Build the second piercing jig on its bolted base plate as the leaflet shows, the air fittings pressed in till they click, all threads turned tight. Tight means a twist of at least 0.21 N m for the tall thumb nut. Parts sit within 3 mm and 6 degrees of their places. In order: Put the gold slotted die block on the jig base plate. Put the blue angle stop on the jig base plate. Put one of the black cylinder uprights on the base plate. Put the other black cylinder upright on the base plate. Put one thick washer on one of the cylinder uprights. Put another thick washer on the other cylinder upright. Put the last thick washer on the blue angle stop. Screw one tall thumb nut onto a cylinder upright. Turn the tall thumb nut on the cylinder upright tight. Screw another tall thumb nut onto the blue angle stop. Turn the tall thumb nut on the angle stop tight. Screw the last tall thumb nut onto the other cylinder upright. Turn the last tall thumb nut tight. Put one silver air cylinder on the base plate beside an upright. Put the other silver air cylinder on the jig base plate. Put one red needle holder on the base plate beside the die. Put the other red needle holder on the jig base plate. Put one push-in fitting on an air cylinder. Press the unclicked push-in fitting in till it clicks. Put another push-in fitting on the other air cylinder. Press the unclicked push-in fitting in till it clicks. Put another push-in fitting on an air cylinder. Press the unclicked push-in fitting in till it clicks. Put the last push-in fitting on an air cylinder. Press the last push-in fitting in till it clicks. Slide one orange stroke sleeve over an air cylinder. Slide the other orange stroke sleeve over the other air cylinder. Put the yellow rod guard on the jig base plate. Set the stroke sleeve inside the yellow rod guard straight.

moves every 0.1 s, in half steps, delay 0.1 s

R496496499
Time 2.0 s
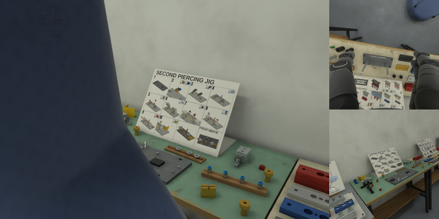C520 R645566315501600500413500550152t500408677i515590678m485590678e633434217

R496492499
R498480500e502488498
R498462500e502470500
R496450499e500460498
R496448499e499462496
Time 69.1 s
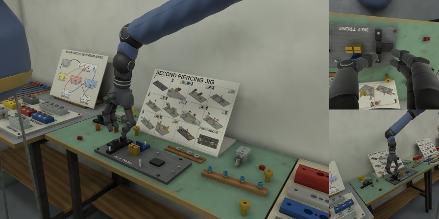C520 R455602498489599509421485560040t500468676i515530678m485530678e553470447

R447496610495498493500e422496599
R447496610495498493500e420496593
R447494608497498493500e414498588
R448496606497498493500e411500583
R450496607497498493500e408498578
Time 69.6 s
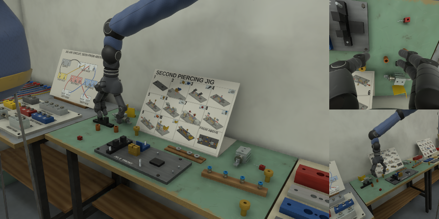C520 R441602529494600504419493558075t500450676i515548678m485548678e531468474

R450494607497498493500
R451494599499498494500
R458498584499498494500
R471508560
R481516535500500498500
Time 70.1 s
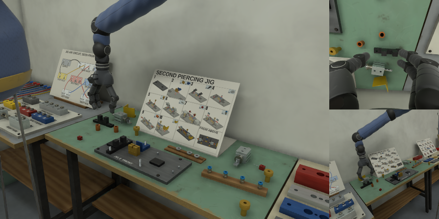C520 R429602555499600500418499557075t500450676i515548678m485548678e506468493

R491512515
R496504501502500498500
R498498498
hold
hold
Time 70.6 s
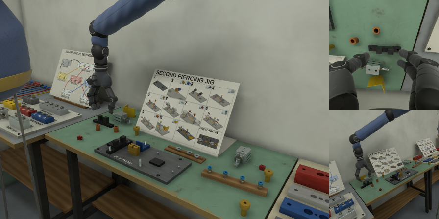C520 R427605559500600500418500557075t500450676i515548678m485548678e501470495

hold
hold
R498498498
hold
R501498496
R501498496
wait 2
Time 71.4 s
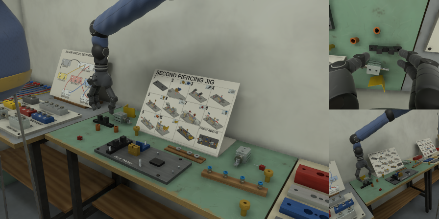C520 R428605558500600500418500557075t500450676i515548678m485548678e501470495

R494522497t500501500i500499500
R491546494t500505500i500497500m500497500e483528505
R493550495t500501500i500499500m500500501
R496536499500498500500t500506500i500495500m500495500
R499520496t500499500i500500501m500499500
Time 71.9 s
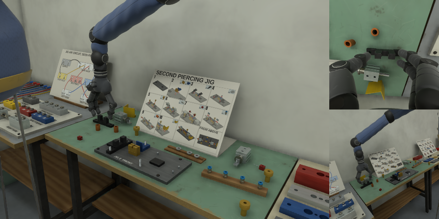C520 R427613558500600500418500557071t500453676i515546678m485547678e499474496

Ri500501500
R498496500
Rm500501500
hold
hold
hold
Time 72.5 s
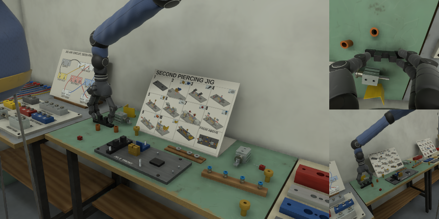C520 R427616558500600500417500556072t500452676i515547678m485546678e498476496

R496496499
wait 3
Rt500505500i500495500m500495500
hold
Rt500505500i500495500m500495500
Rt500505500i500495500m500495500
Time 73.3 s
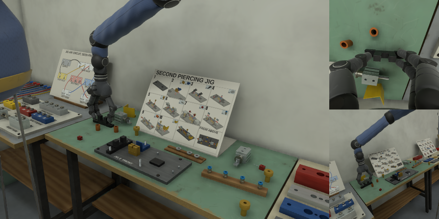C520 R427616558500600500417500556065t500456676i515544678m485543678e498476496

Rt500505500i500495500m500495500
Rt500505500i500495500m500495500
Rt500505500i500495500m500501500
Rt500499500i500495500m500501500
Rt500504499i500497499m500496499
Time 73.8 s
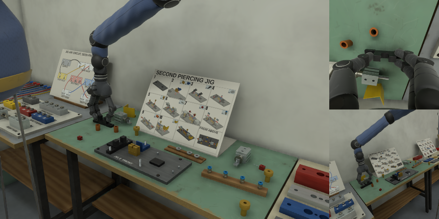C520 R427616558500600500417500556055t500461677i515537678m485540678e498476496

Rt500511497i500492498m500489498
Rt500519495i500487497m500484497
Rt500520495i500486497m500484497
Rt500520495m500482497
Rt500520495i500494499m500480496
Ri500497500m500479496
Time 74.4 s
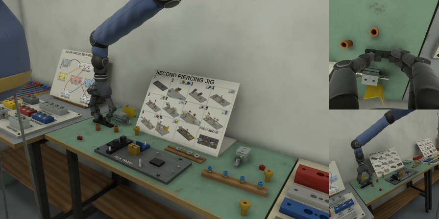C520 R427616558500600500417500556046t500465676i515527676m485540678e498476496

Rm500478495
hold
R498484500
R498462500
R504438489500496498500
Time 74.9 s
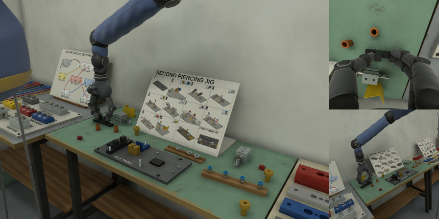C520 R427612558500600500417500556046t500465676i515528677m485540678e499474496

R516418468500488500500e537446489
R537428444500474500500e560444473
R559458415498458500500e572458461
R570486397498448500500e581470450
R573494394498446500500e584476441
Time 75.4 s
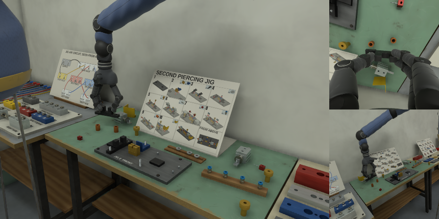C520 R437599543501600501406500534046t500465676i515528677m485540678e512463489

R571496391498446500500e581476438
R571496393498446500500e580474433
R569498391498446502500
R570494395498446500500
R571498393498448500500e571480424
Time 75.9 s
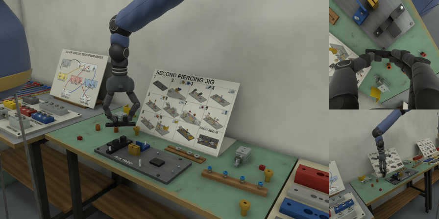C520 R457599514500600501402500482046t500465676i515528677m485540678e535456471

R571494393498448500500e571480416
R571494393498446500500e570486407
R571496393498446500500e567488401
R566496398498450500500e565492394
R560494407498454500500e556494398
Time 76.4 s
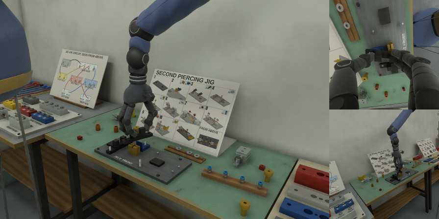C520 R478599484500600501424501435046t500465676i515528677m485540678e555451446

R546506429498464500500e542506416
R526526458498480500500e529538440
R509526483500492500500
R501514492
R498496502
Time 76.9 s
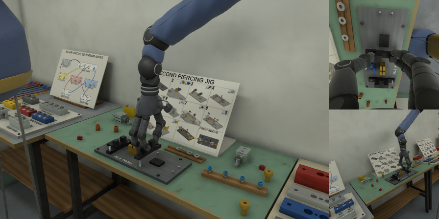C520 R487604471500600501441500419046t500465676i515528677m485540678e565456427

hold
hold
hold
hold
hold
hold
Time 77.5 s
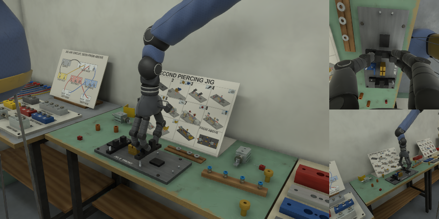C520 R487604471500600501440500420046t500465676i515528677m485540678e565456427

hold
R498496500500498500500e505510487
R502498502500496502500e508516477
R506500503499496506500
R504500503e509514473
R500500502i500497500m500476494e506520481
